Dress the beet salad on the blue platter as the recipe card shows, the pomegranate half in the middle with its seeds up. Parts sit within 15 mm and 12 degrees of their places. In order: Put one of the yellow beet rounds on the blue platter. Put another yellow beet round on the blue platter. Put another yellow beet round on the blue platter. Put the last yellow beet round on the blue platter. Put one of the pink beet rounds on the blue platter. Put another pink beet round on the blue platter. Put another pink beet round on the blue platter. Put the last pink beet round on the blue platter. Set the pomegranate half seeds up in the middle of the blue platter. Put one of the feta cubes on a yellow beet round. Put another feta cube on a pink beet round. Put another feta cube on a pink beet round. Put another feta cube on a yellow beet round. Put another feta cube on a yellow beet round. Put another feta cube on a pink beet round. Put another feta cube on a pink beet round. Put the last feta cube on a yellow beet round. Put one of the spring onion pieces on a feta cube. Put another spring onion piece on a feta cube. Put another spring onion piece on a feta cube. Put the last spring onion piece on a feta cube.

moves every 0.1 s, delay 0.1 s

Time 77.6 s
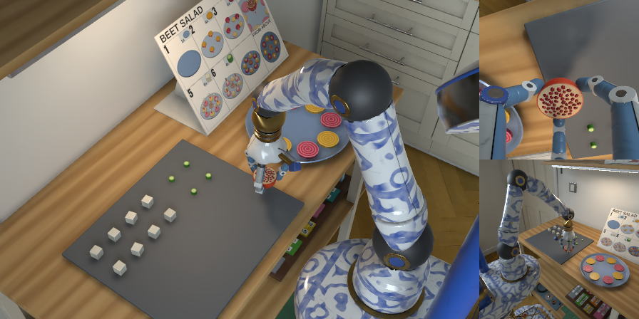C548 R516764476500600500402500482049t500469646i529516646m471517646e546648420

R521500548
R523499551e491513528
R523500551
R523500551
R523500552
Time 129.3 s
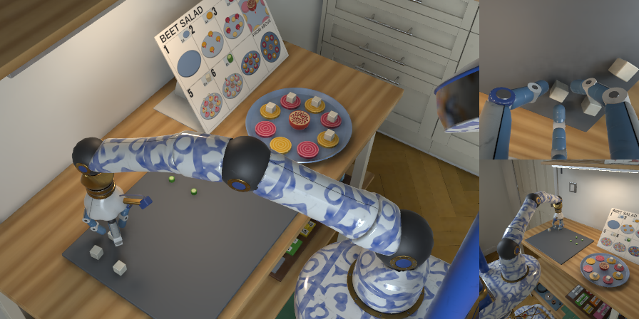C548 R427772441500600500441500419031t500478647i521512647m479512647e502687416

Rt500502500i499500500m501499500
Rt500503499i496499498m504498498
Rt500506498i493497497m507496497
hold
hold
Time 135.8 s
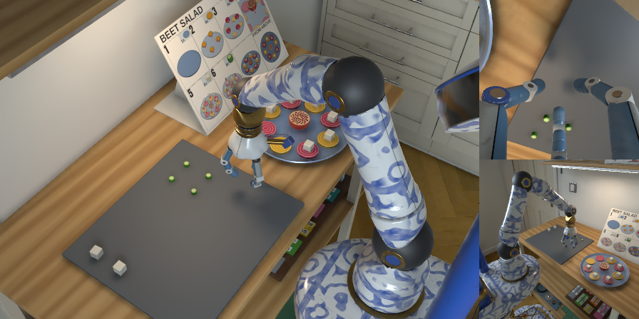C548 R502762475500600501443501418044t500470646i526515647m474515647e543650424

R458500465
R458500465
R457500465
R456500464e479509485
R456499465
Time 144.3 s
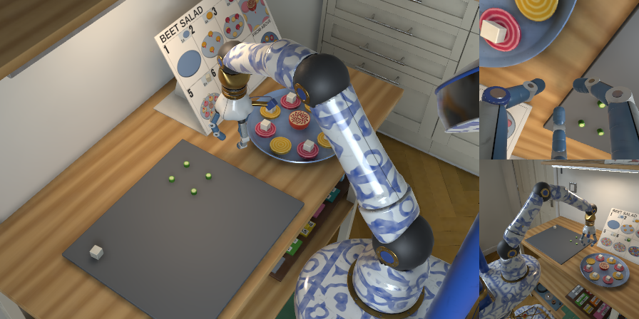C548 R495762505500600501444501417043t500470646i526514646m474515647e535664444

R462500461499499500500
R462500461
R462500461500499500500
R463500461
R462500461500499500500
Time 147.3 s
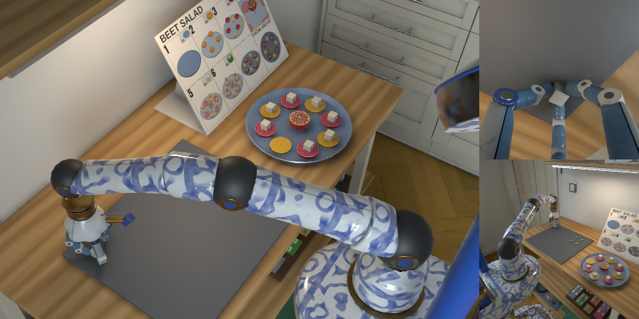C548 R419773429500600500451500413021t500482645i517509645m484509646e497696413

hold
R500499500
R500495500
R501490501
R505482504
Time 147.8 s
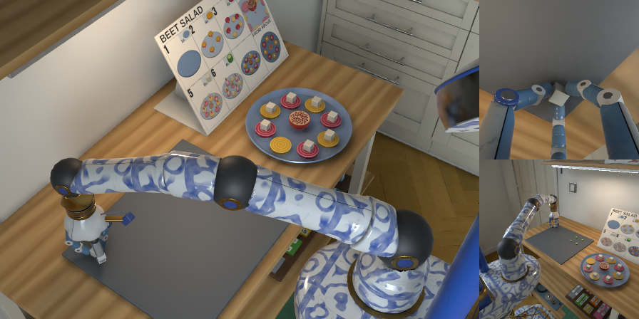C548 R419772429500600500451500413021t500482645i517509646m484509646e497695413

R508477506
R506483505
R503494502
hold
hold
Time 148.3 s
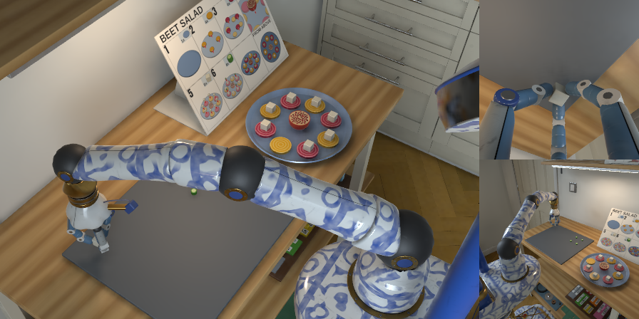C548 R421765431500600500451500413021t500482645i517509646m484509646e500690413

R511499508
R523500518
R534499527500501500500i494499498e520468504
R540499531
R543498532
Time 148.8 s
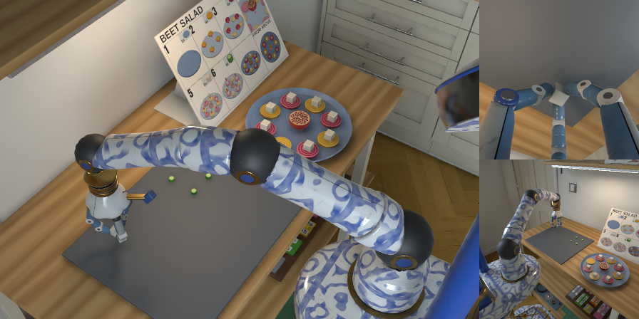C548 R432765440500600500450500413021t500482645i517509646m483508646e505680415

R543499534500501499500i495498498
R543499534500502499500
R542499533
R542499533m505499499
R543500533500501499500
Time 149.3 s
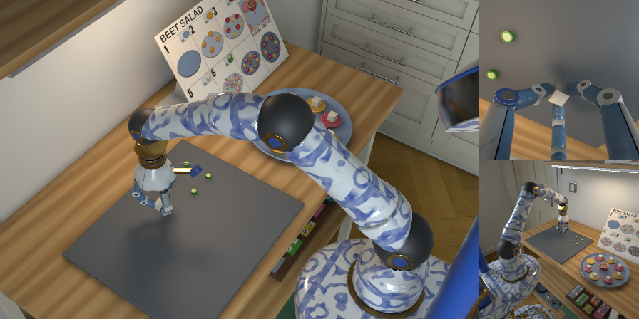C548 R455765458500600500449500414021t500482645i517509646m483508646e518666421

R542500533m506499498
R542499533500501500500
R542500533500502500500e517491509
R543500533
R542499533500501499500m505499498
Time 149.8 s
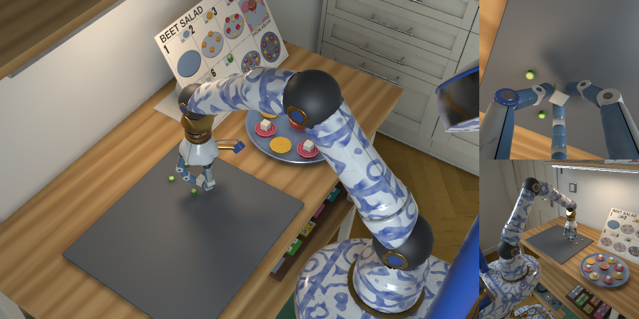C548 R479765476499600500446499416021t500482645i517509646m484509646e529660428

R543499533
R543500533501501499500
R541500533
R542500533500501500500
R542500533500502500500
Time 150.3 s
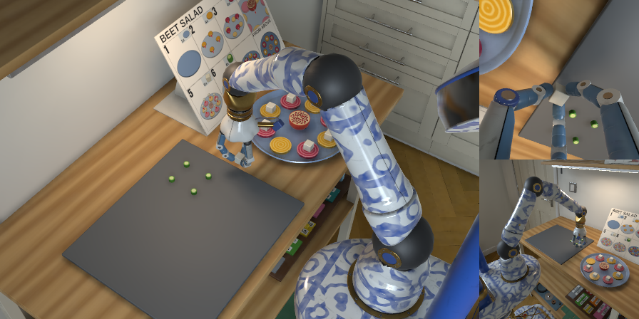C548 R502765494500600500445500416021t500482645i517509646m484509646e538657435

R543500533
R540502532500501499500
R535505528e506506516
R528508522500501500500e504506513
R517511513
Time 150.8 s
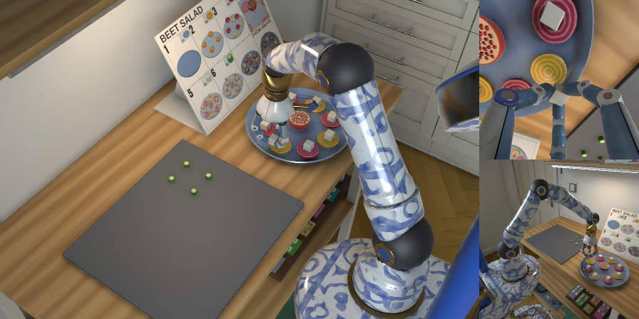C548 R523767510500600499444500417021t500482645i517509646m484509646e544659445

R509512507
R503511503
R501508501t500501500
R500504500501500500500
hold
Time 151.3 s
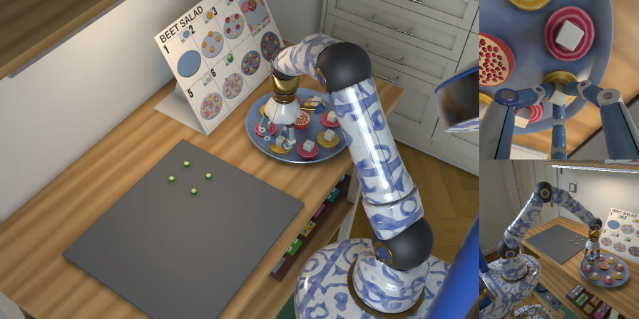C548 R527772513500600500443500418021t500482646i517509646m484509646e545662449

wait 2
R500500499i497499499m503500499
Rt500499500i499500500m500500501
Ri501501500m499500500
R500500500t500498500i502501500m499501500
Rt500498500i502501500m498502499
R500498500t500497500i503502500m498502500
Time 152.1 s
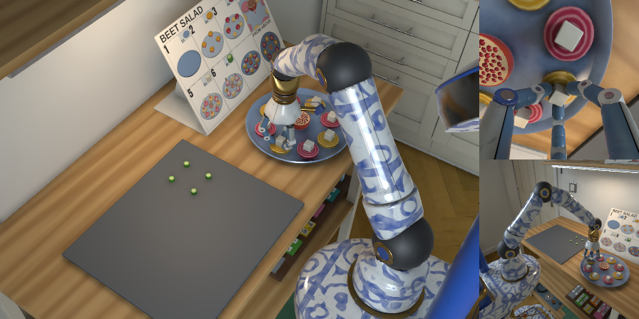C548 R527772513500600500443500418024t500480646i518509646m482509646e545661449

R500491500t500494500i505503500m495504500
R498484499
R488481493i503503500
R475481486t500498501i501502501
R464486479
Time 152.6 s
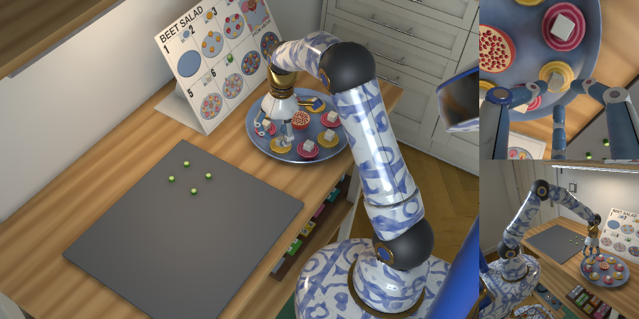C548 R523765511500600500443500418036t500474646i523513646m477513646e545659446

R457493475
R454497474
R454499473
R455501473
R455502474
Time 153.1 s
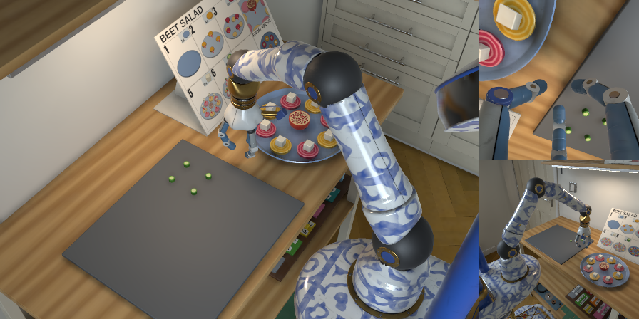C548 R500762497500600500443501418037t500473647i523514647m477513646e538658438

R459503476e480508490
R466505480
R475508486
R485509492
R493506496
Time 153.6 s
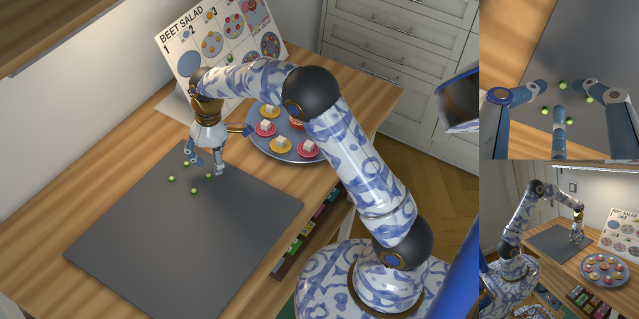C548 R481765487500600500443500418037t500473647i523514647m477513646e529662434

R498502498
hold
hold
R500511500t500503500i497498500m502499501
R499521500t500506500i495497500m504498501
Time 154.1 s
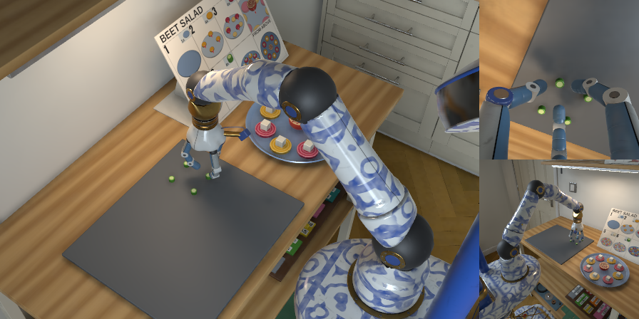C548 R480767486500600500443500418037t500473647i523514647m477513646e528663434

R499521500m504498500
R500515500t500506500i495497500m505497500
R500508500t500506500i495497500m505497500
Rt500505500i495497500m505497500
Rt500505500i495497500m505497500
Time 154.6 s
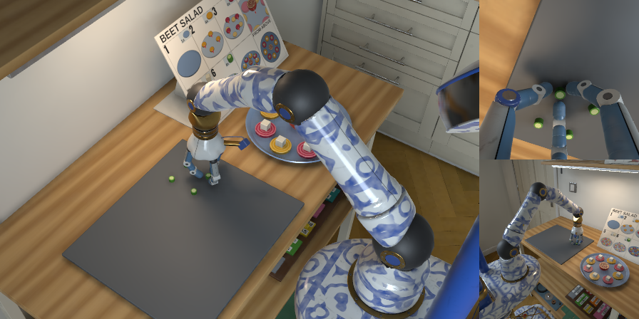C548 R480774486500600500443500418021t500482647i516509647m483510647e525666436

Rt500505500i495497500m505497500
Rt500505500i495497500m505497500
Rt500505500i495497500m505497500
Rt500503498i496498498m504498498
R500503500t500505496i493496495m507496495
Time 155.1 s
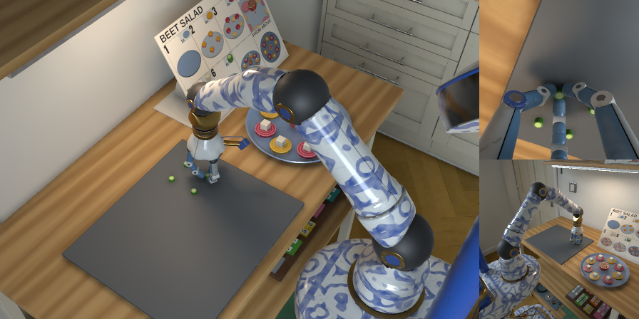C548 R480774486500600500443500418012t500487648i512507648m487507648e525666436

R500498500
R501490500
R505480503t500505498m506497497
R509476505
R507484504
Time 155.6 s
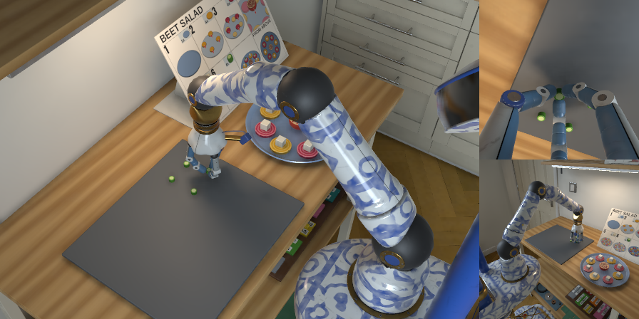C548 R481769487500600500443500418011t500487646i511506646m488507646e527664435

R503494502
R500499501
hold
R502499500
R509493505
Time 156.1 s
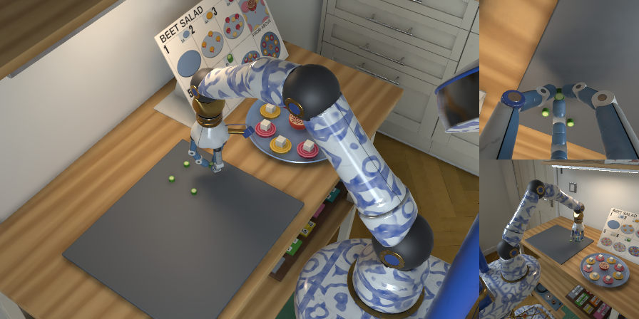C548 R482766488500600500443500418011t500487646i511506646m488507646e529662435

R519487512
R531489519
R540494524
R544497527e515495509
R545499527
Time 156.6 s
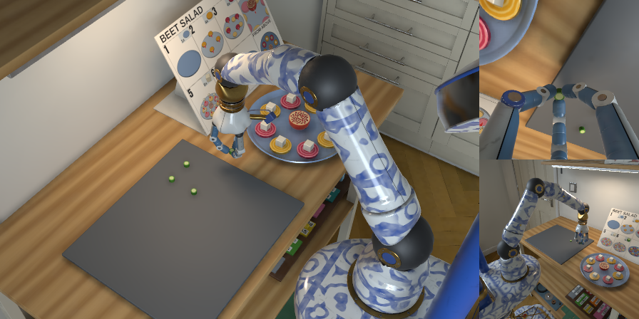C548 R498761497499600500443500418011t500487646i512506646m488507646e536659437

R545500527
R545499528
R545499528
R545500527
R545500527
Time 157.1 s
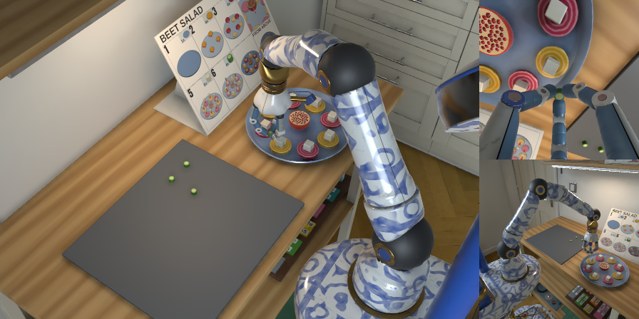C548 R522761511500600500443500418011t500487646i512506646m488507646e545658444

R545500528
R545500527
R545500527
R545501527e512510518
R543502527
